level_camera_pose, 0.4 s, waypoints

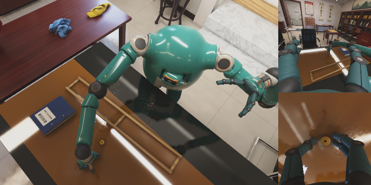R -171 1127 201, 1 100 0, -85 0 -53, 44, tips 0 -31 145, 12 30 147, -12 29 147. L 421 622 363, -89 7 -45, -46 -6 89, 126, tips 0 75 145, 12 -74 147, -12 -74 147. Base. Camera 1904, 8 86 51, 100 -9 0
R457782300501600500415500447044t500500500i500500500m500500500 L605656341411507455454494589126t500500500i500500500m500500500 B500500500

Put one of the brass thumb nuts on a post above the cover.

R457782300501600500415500447033t500508500i500492500m500492500
